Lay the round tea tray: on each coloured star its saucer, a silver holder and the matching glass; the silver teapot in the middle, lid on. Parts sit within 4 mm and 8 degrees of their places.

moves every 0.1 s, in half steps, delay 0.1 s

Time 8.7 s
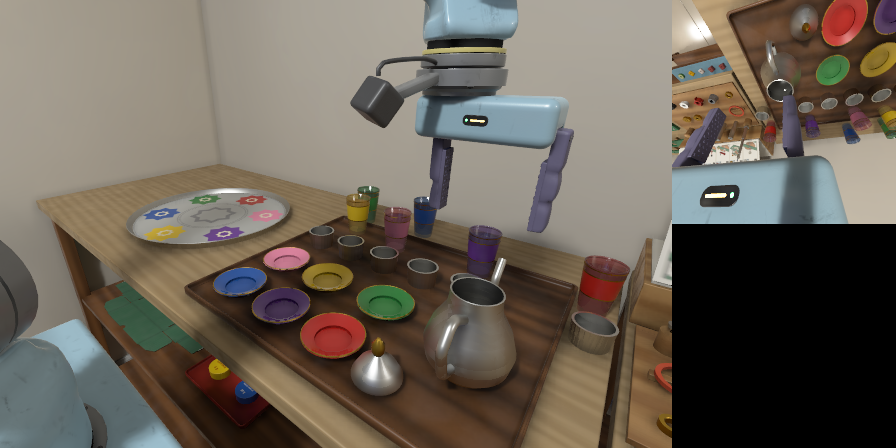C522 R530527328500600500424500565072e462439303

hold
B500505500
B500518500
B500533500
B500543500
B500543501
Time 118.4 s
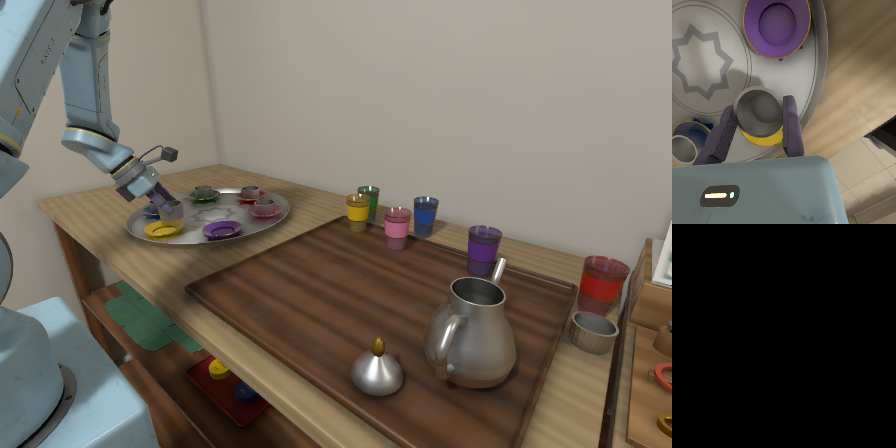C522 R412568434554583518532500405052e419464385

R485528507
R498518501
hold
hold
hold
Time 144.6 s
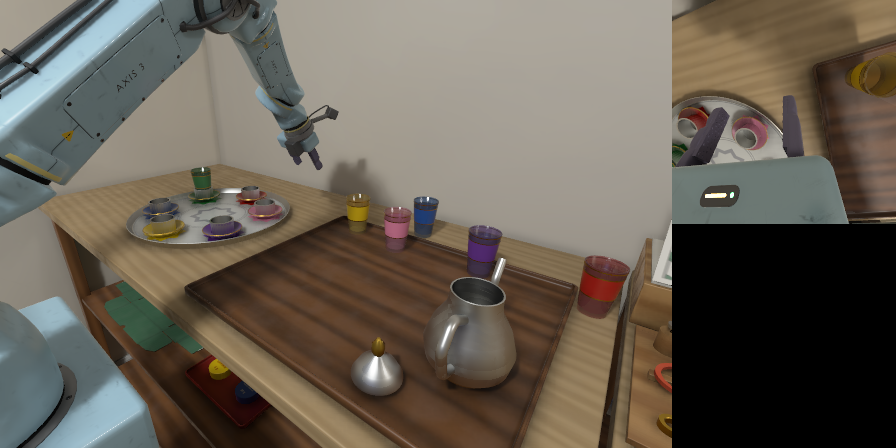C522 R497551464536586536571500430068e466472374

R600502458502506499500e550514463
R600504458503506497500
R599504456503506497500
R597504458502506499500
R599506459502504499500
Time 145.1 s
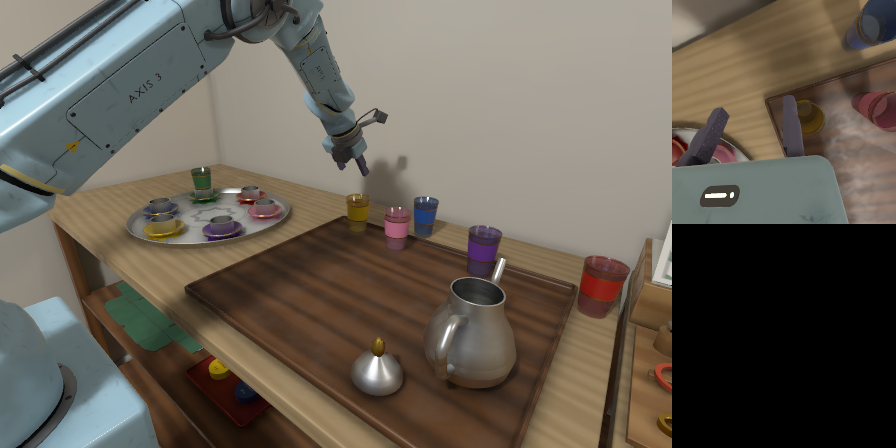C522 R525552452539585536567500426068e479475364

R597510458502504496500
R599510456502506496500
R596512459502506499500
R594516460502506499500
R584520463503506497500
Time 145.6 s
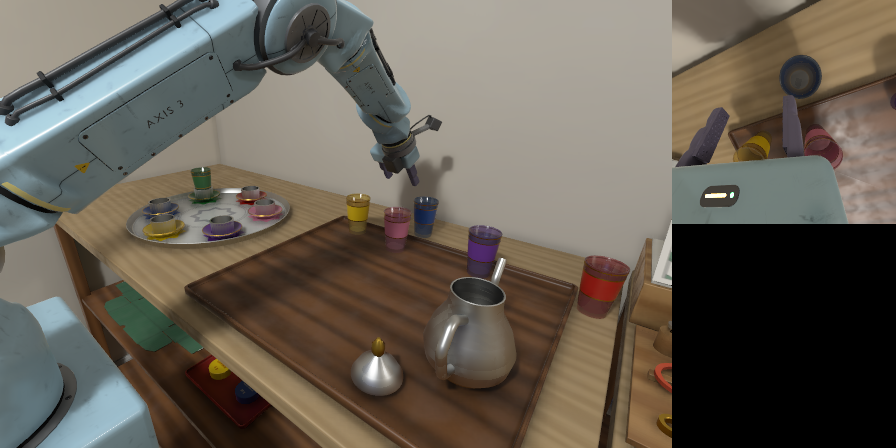C522 R552554441543583535563500422068e490484357

R558522475
R529520488
R512512495499500498500
R503504497
hold
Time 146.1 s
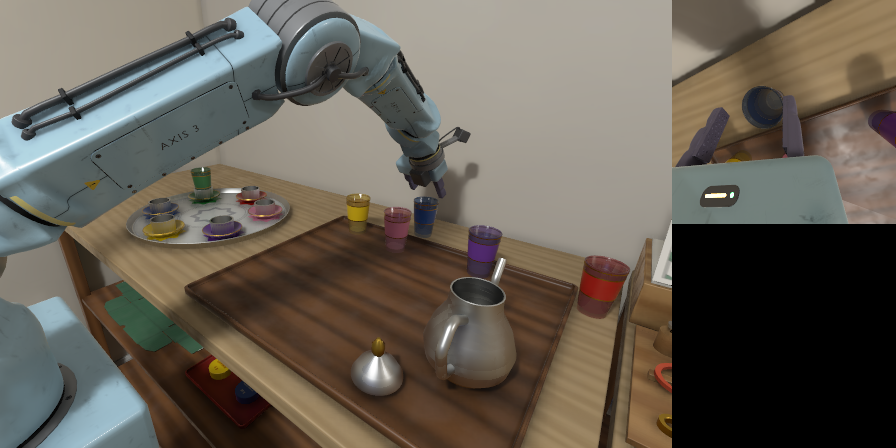C522 R563559436544583535561500421068e496491354

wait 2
R500510500
R501522502
R499538506
R497546505
R497542503
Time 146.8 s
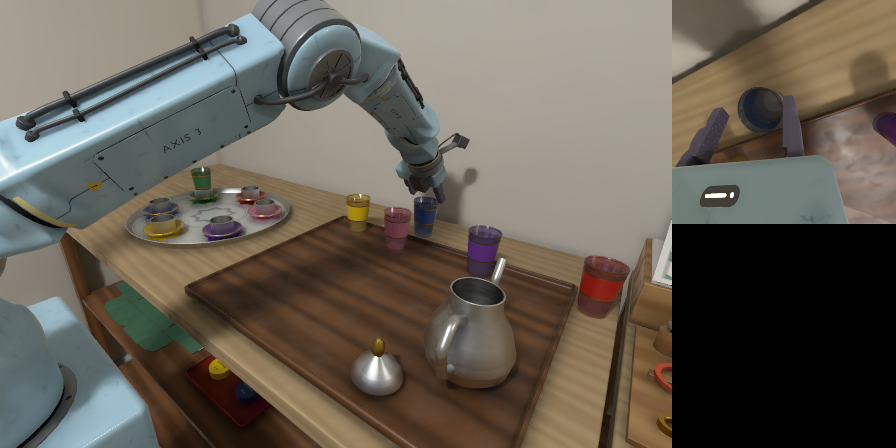C522 R563563437545583535562500421068e497493356

R497526503
R498512501
hold
hold
R500500500500500500460
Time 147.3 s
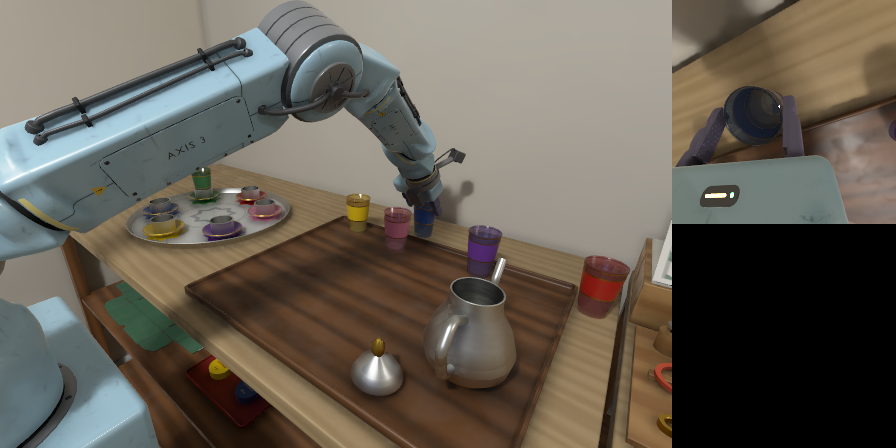C522 R562570437545583535561500421068e497496357

R500500500500500500460
R500500500500500500460
R500500500500500500460
R500500500500500500490
R500500500500500500490
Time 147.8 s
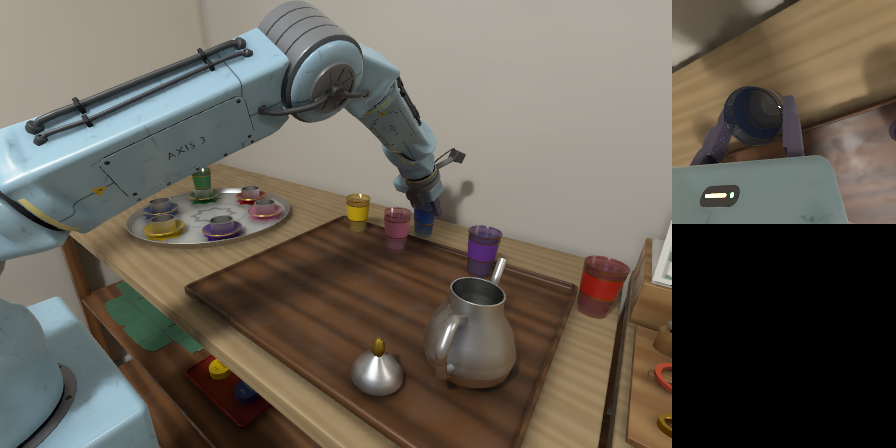C522 R562570437545583535561500421055e497496357

R500500500500500500490
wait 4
R500486500
R498470501
R495456504
R485452507e492478494
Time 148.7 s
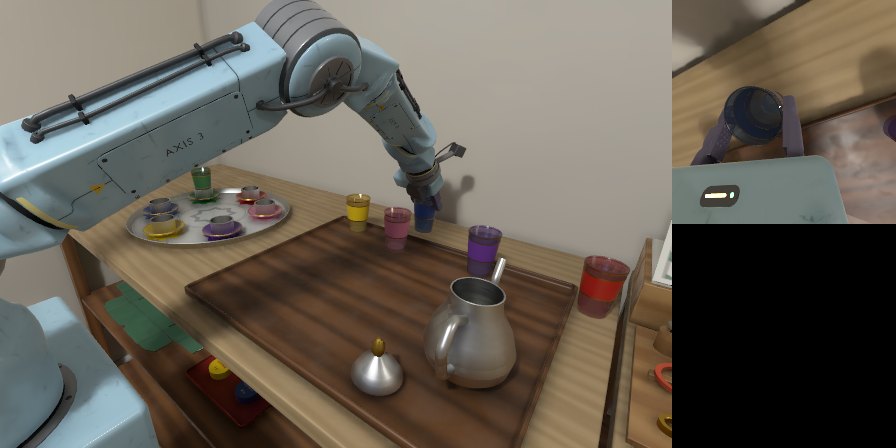C522 R562566437545583535562500421054e497495357

R461458522
R436470535
R416478547500498500500
R409482544
R405486545500498500500
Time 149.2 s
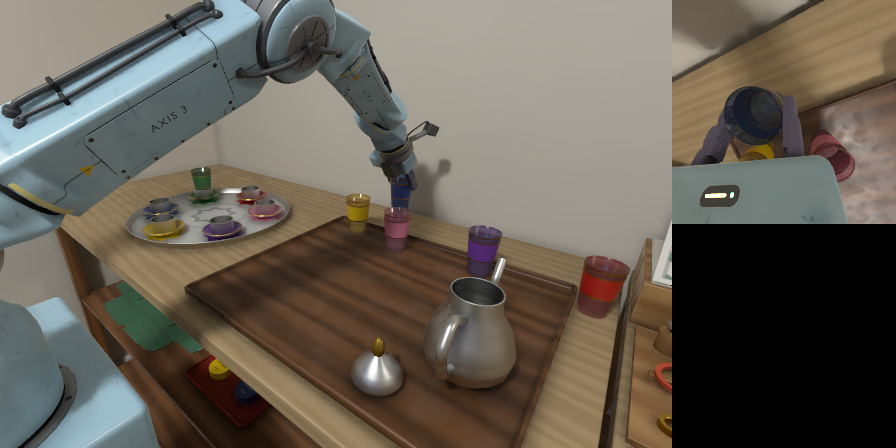C522 R546557446544583535562500422054e490486359

R405490545
R404492541
R403492540500498500500
R401492538
R399494535500498500500e455478527
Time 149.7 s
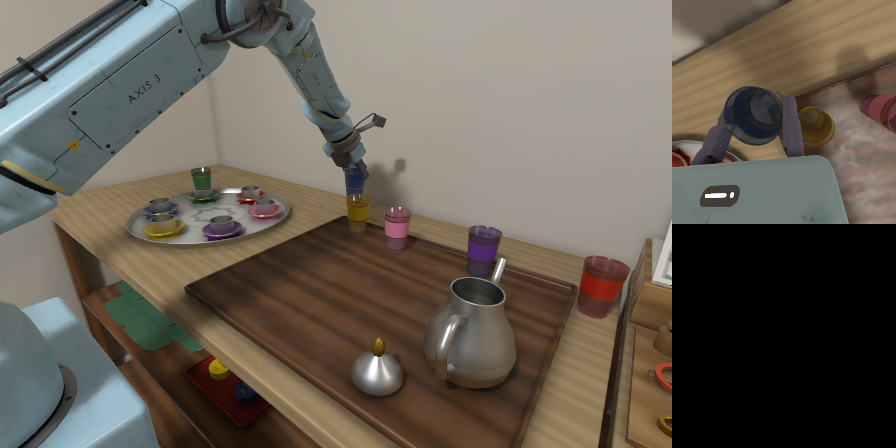C522 R520554457544582536563500423054e476477368

R398494533500498500500
R399494532
R399494529500498500500
R397494526
R397496523500498500500
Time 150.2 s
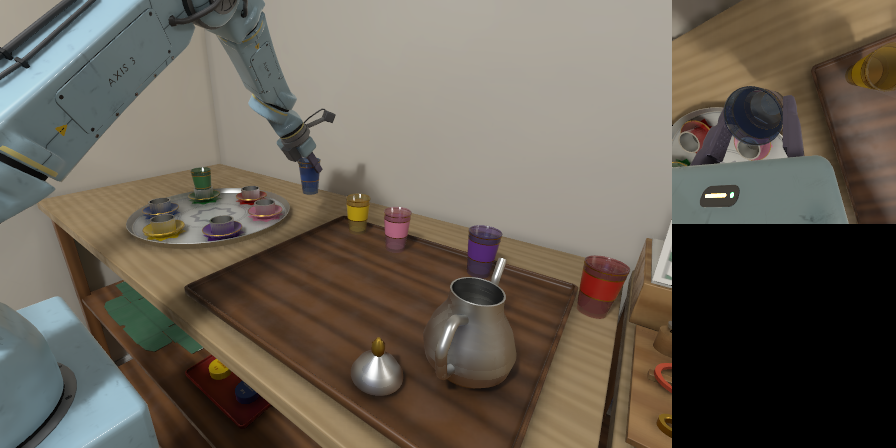C522 R491552466543582537565500424054e462471376

R396498522
R396496519500498500500
R395498515e454494517
R397496514500498500500
R394498513
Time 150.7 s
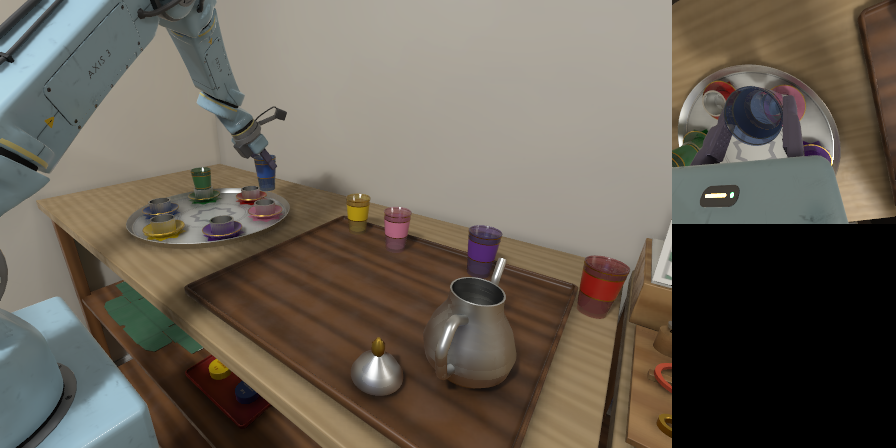C522 R463552471543582537566500425054e448468382

R393498509500498500500
R393500506
R396500504498498501500
R393500503
R393502500501498502500
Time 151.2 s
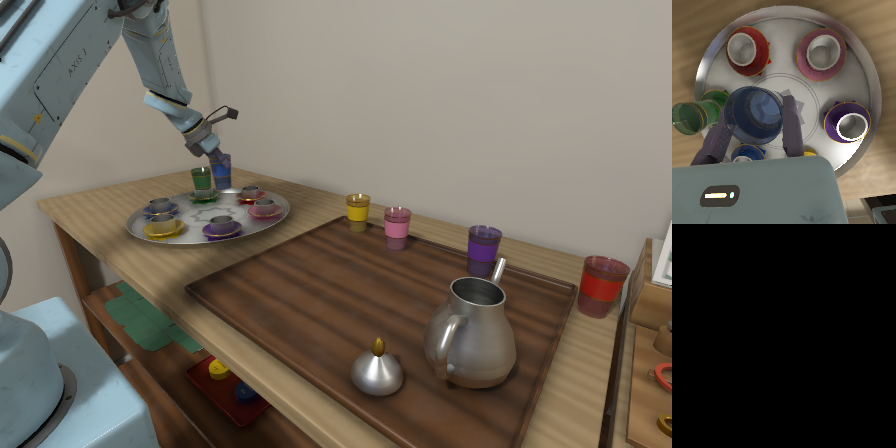C522 R433552473542583538567500426054e433467386

R394504498
R394506495500498500500
R396508494
R399512491500498500500e452514514
R411516491
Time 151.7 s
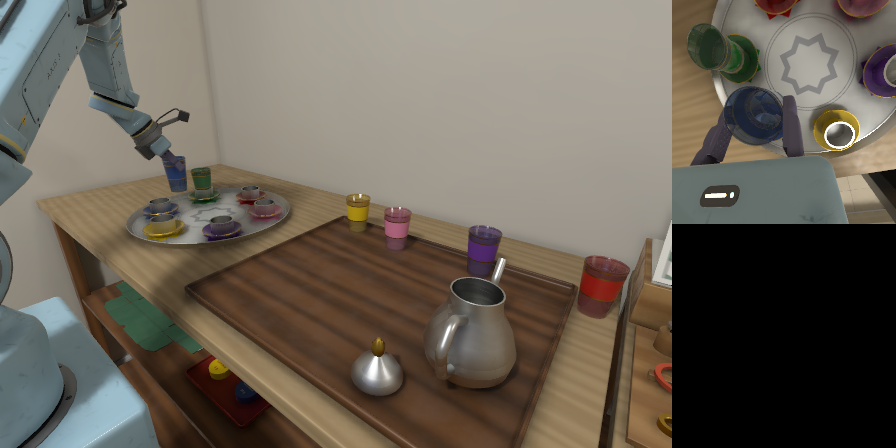C522 R404553472541583538568500427054e418469390

R442522493500498500500
R472522497
R492514499
hold
hold
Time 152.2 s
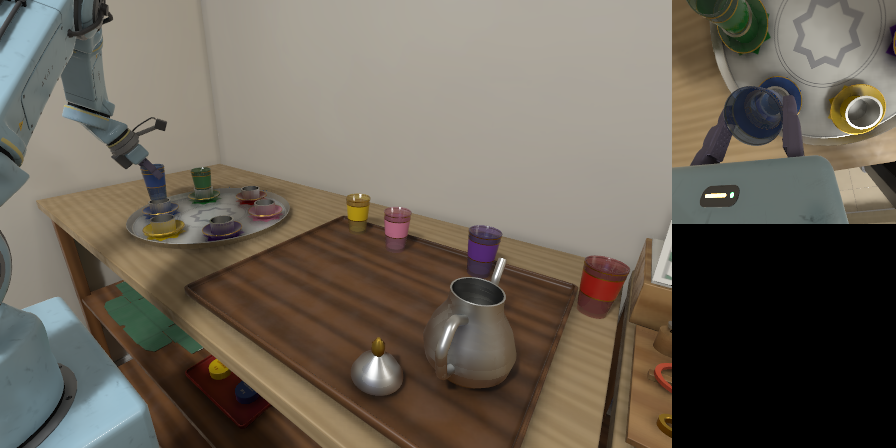C522 R393558470541583539569500428054e410472393

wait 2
R500502497
R501506494
R502508496
R500512497
R500526497
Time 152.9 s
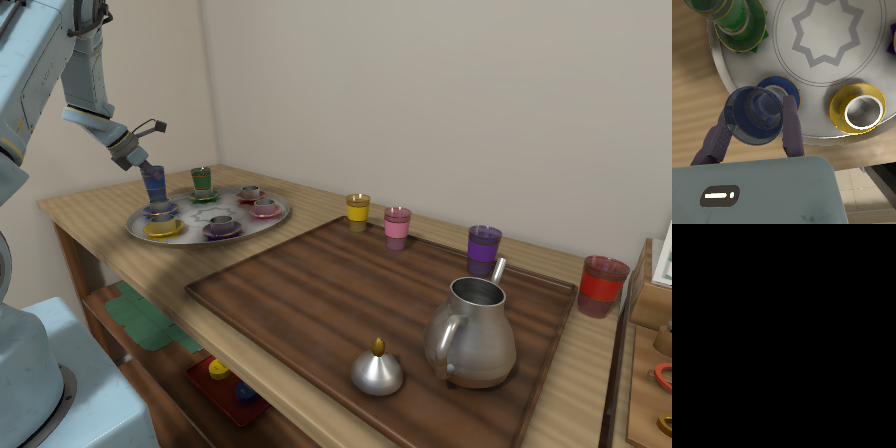C522 R393559470541583539569500428054e410472393

R499538498
R500534500
R500522500
R500510500
hold
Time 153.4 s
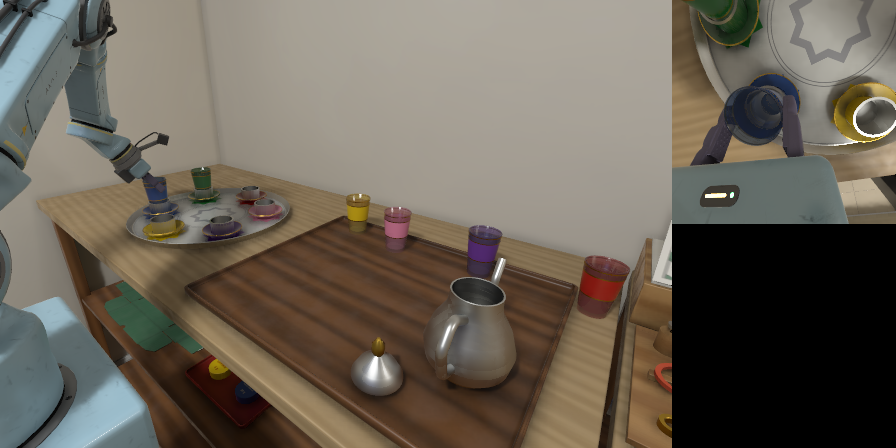C522 R393567469541583539569500428054e410476396

R500500500
hold
R500500500500500500513
hold
hold
hold
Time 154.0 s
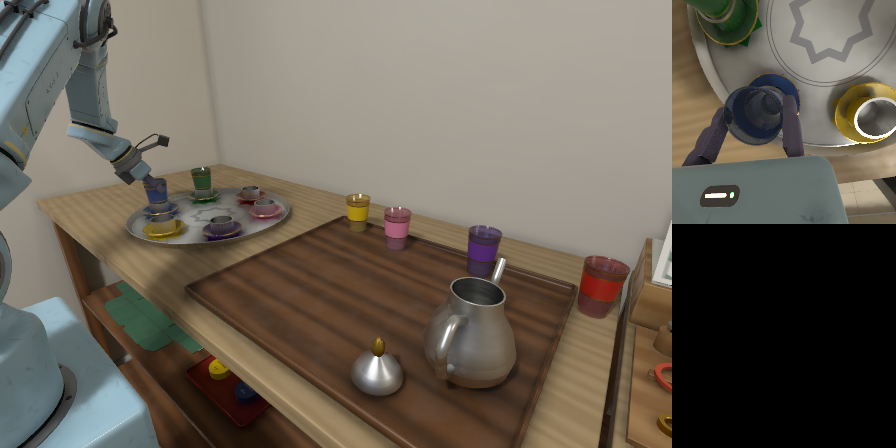C522 R393567469541583539569500428067e410476396

hold
hold
R505488496
R506474492
R505456493
R505446496
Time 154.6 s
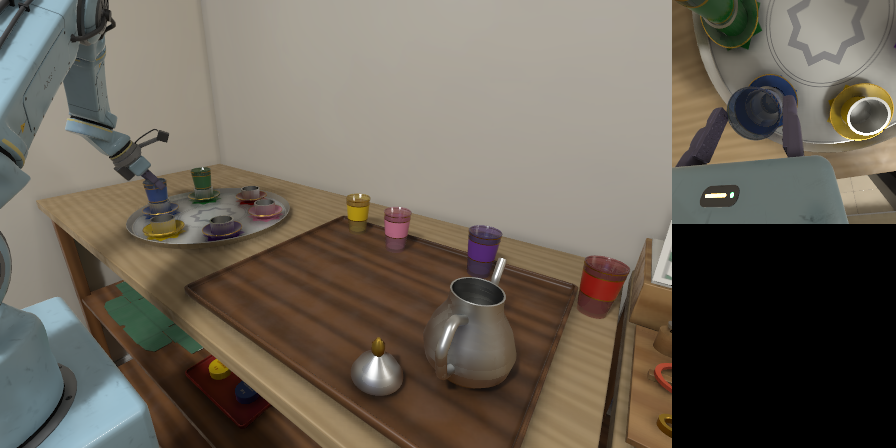C522 R394563468541583539569500428067e410474394

R522450489500504500500
R546466477502508499500
R574478464502512499500e538466468
R594484453502514499500e547464463
R603488448500516497500e545464460
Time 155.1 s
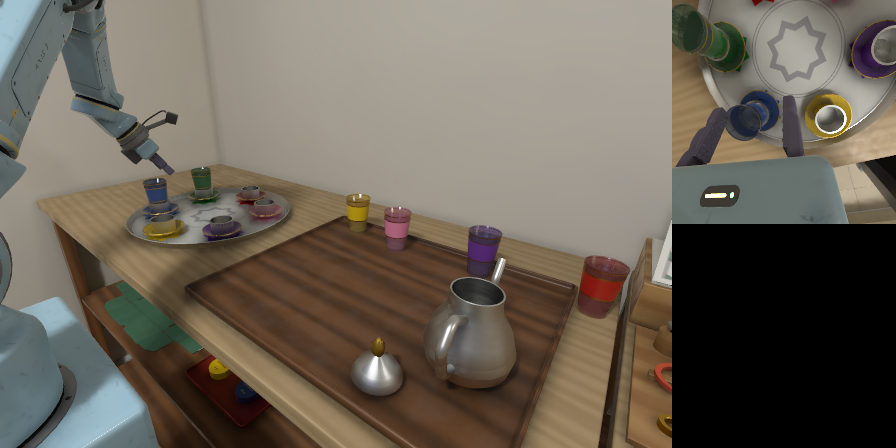C522 R406553462544582537564500423067e416465387

R601490447500518497500
R603494448502518499500
R603496448503516497500
R604496447500516497500
R601496447500518497500
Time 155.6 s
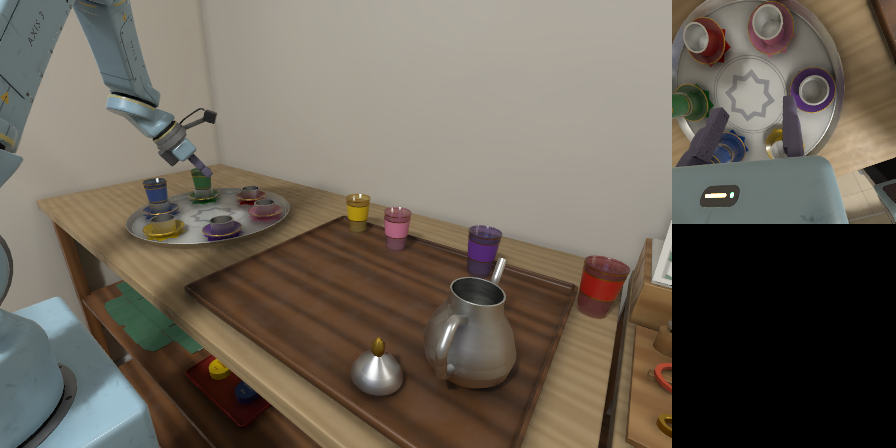C522 R435551448551580531551500414067e427456375

R603498448500518497500
R604498447500516497500
R604498447500516497500
R603500445502518496500
R600500448502518496500e536494475
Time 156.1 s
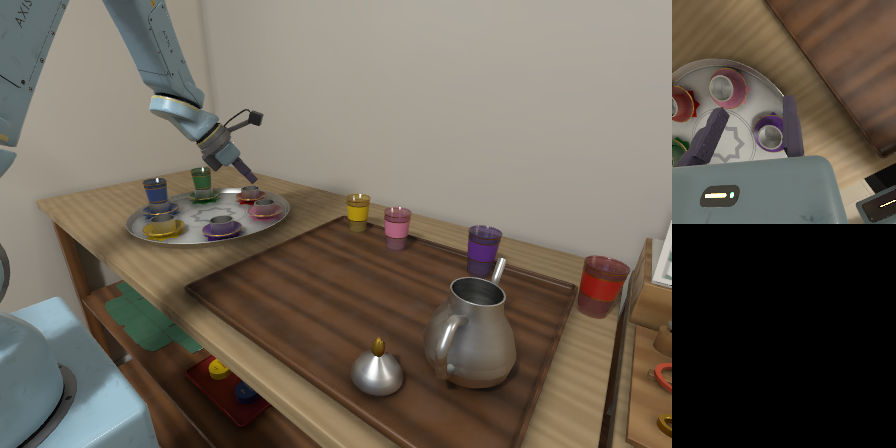C522 R464550433558579522536500407067e435451366

R601500447500516497500
R604500447500516497500
R603500445500516497500
R601500447500518497500
R604500447500518497500
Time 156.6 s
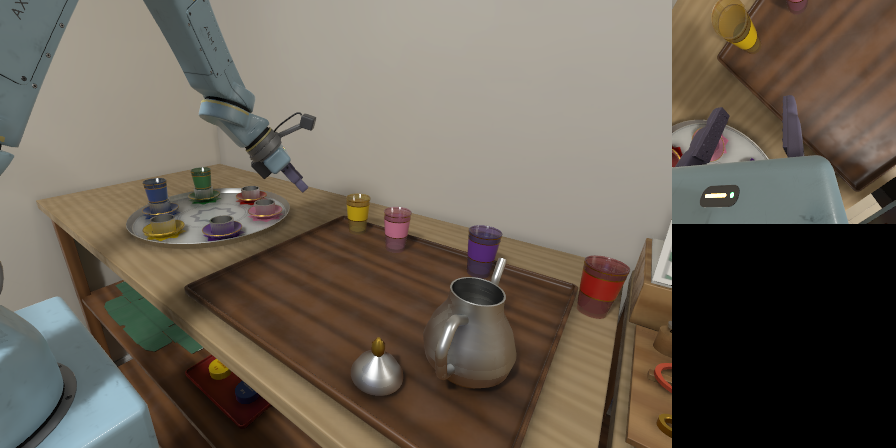C522 R495550417563577512519500402067e446450359

R603502448500516497500
R603502445500516497500
R601502447500516497500
R603500445502516496500
R603502445500518497500
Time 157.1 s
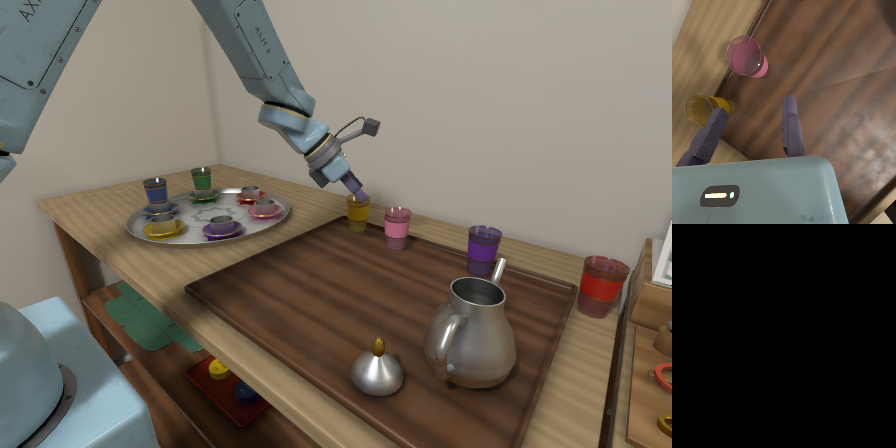C522 R521551404566575503505500400067e455453356

R603502445500518497500
R603502448500516497500e552524485
R601502447500516497500e554528484
R603504445499516496500e554532486
R601504447499516496500
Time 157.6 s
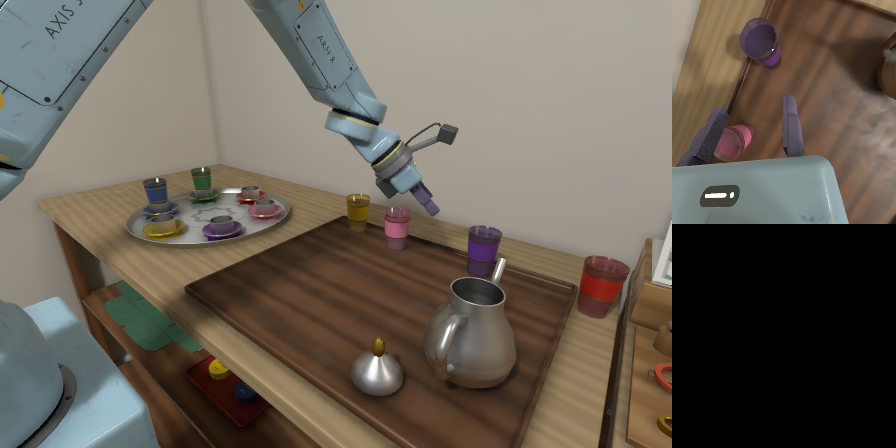C522 R550552389567574492488500401067e468459352

R601504447500516497500
R601504447500516497500
R600506448499516496500
R600506448499516496500
R603510445499516496500
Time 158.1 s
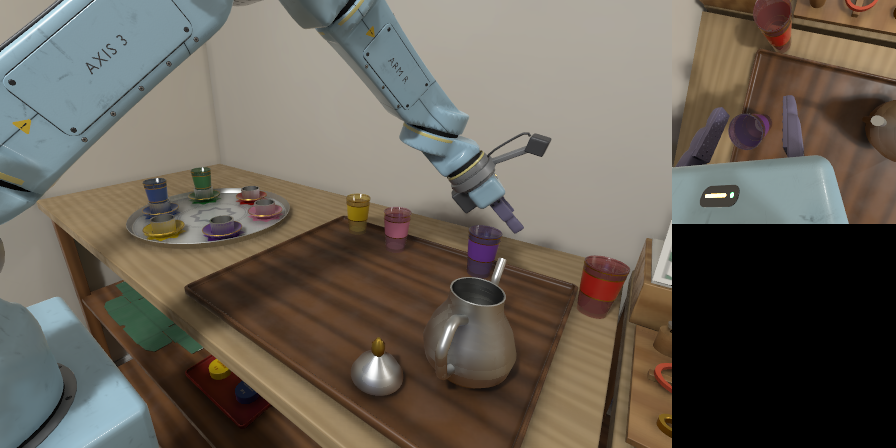C522 R578553374567572481472500404067e484470349

R600512448499516496500
R591514453499514498500
R582518458499512498500
R558518470500510497500
R532518486
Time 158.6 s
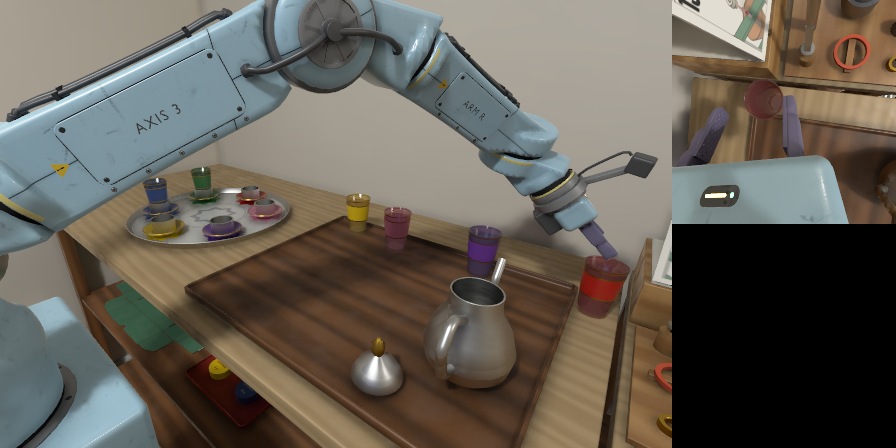C522 R603557360565570471459500409067e499490345

R513510497
R503504500499500498500
hold
hold
hold
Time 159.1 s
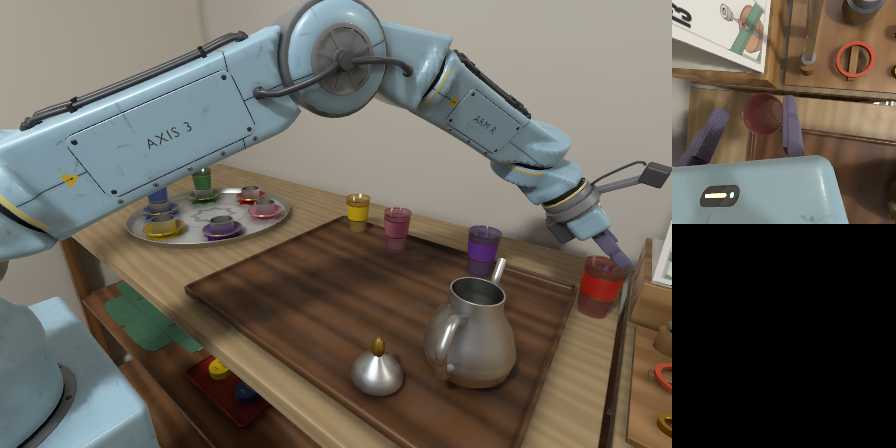C522 R606559359565570470458500409067e502495344

R501510502
R501524504
R502540506
R502546506
R503542503
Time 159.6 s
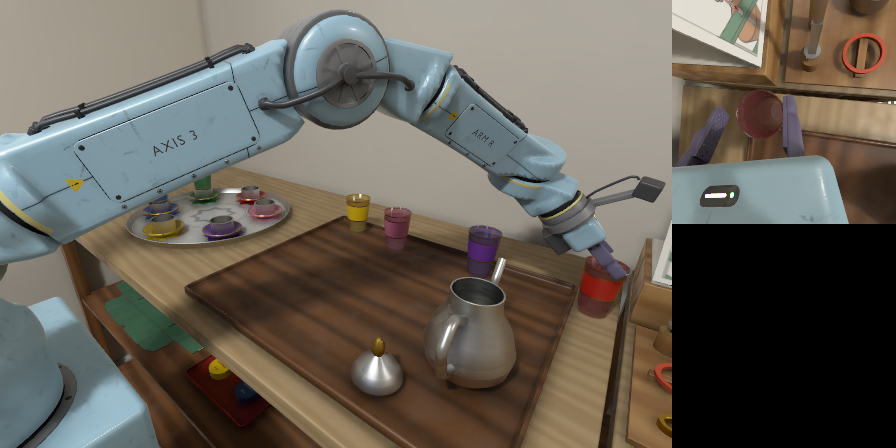C522 R606565360565570470458500409067e503498346

R503528503
R501514502
hold
hold
R500500500500500500460
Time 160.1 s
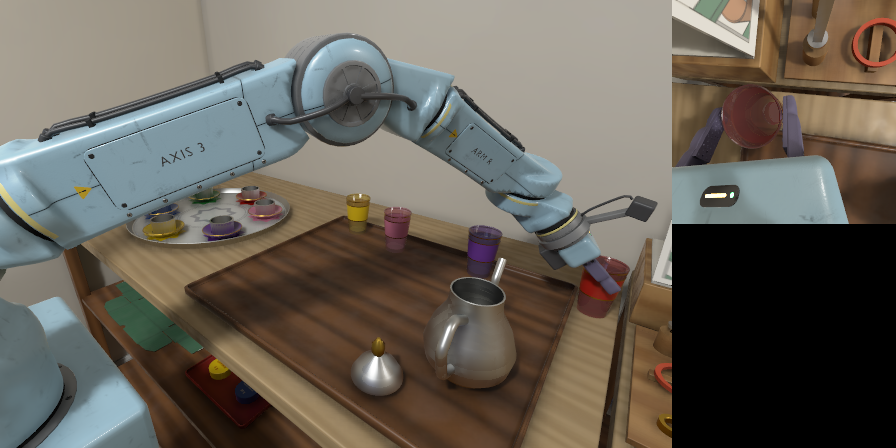C522 R607571361565569470458500409067e504502347

R500500500500500500460
R500500500500500500460
R500500500500500500460
R500500500500500500490
R500500500500500500490
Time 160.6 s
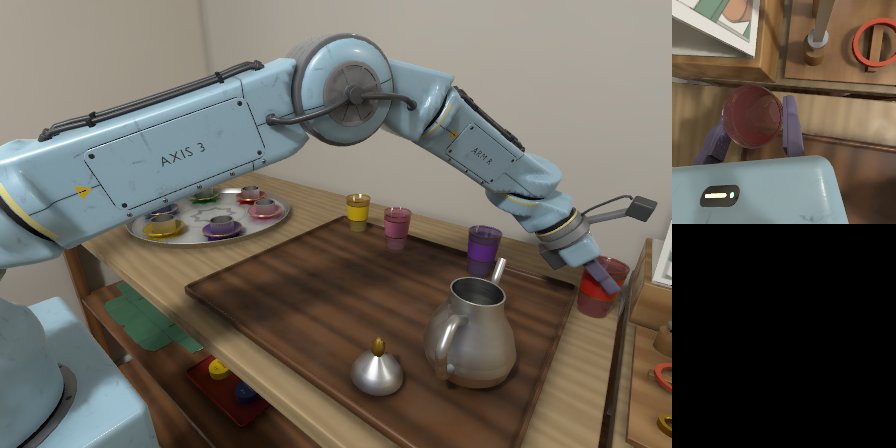C522 R607571361565569470458500409053e504502347

R500500500500500500490
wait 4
R500484500
R500468500e498484488
R497448500
R493436504
R477428522500496500500
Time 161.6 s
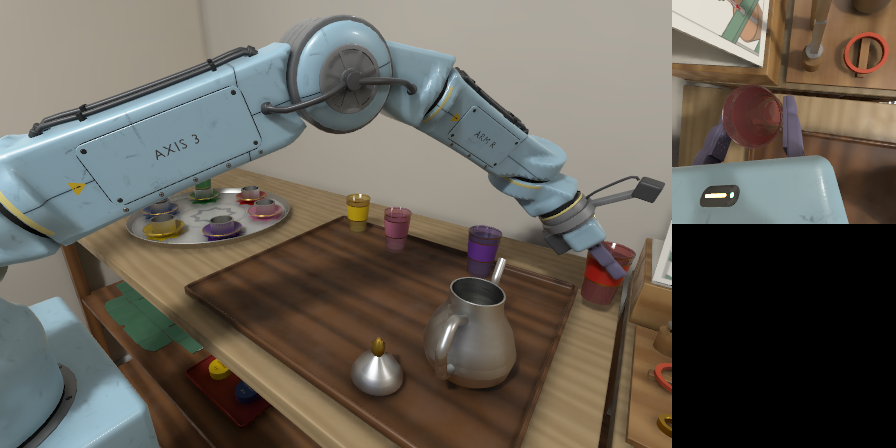C522 R606562360565569470458500409053e504499345

R458428537500494500500
R441438552500492500500
R428452560500490500500
R423466567500490500500
R422474568501490502500
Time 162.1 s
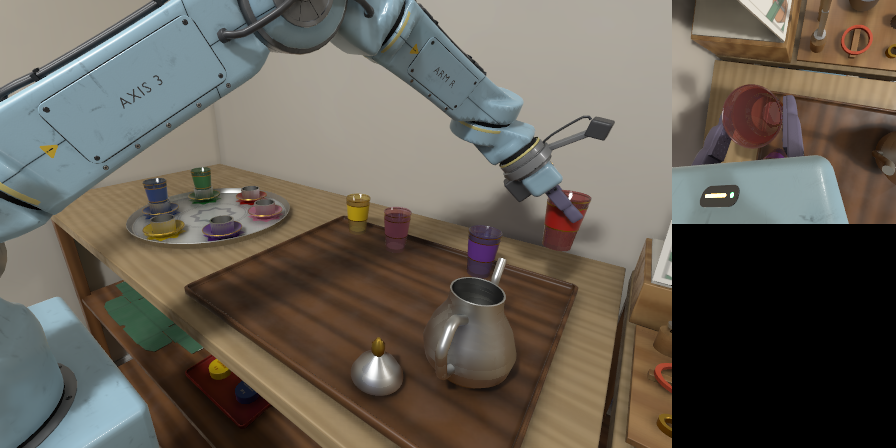C522 R591546373568569475465500406053e493481348

R420482570501488502500
R418484571500488500500e453460519
R418488571500490500500
R420492570500488500500
R419494568500488500500
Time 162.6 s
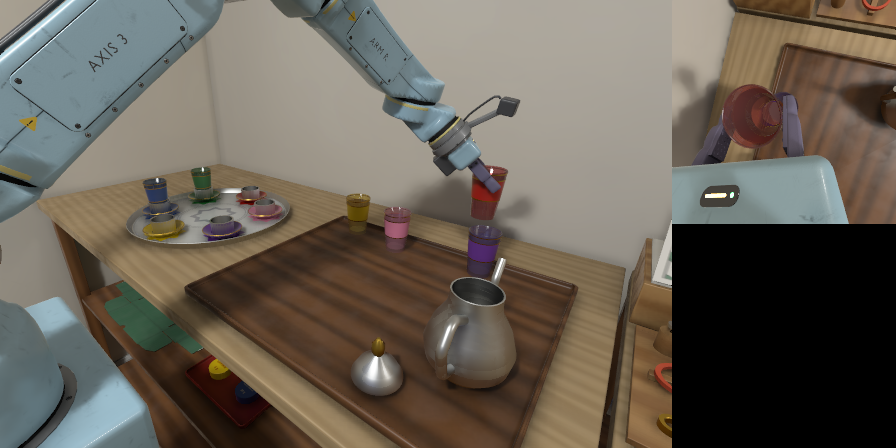C522 R569542393570570483475500403053e479469354

R417496569500488500500
R417498572500488500500
R417498572498488501500
R418498571498490501500
R418502571500490500500
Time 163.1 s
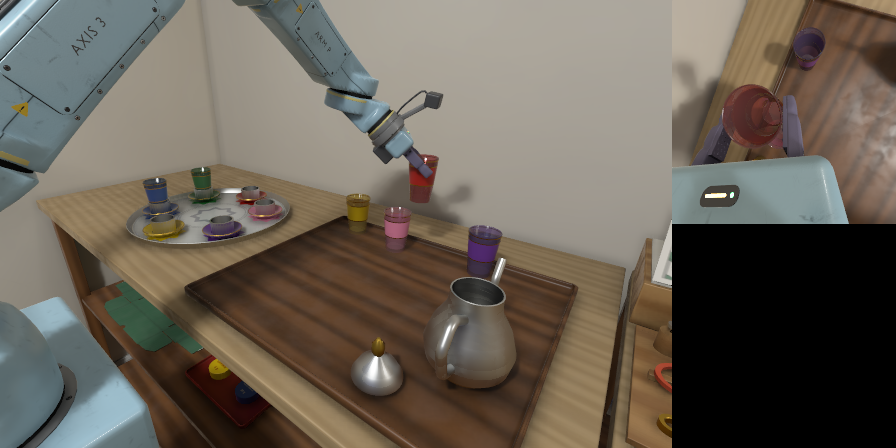C522 R546540412571569490487500401053e467463362

R418504571500488500500
R418502571500488500500e470498523
R418502571501488502500
R418504571501488502500
R417506569500488500500
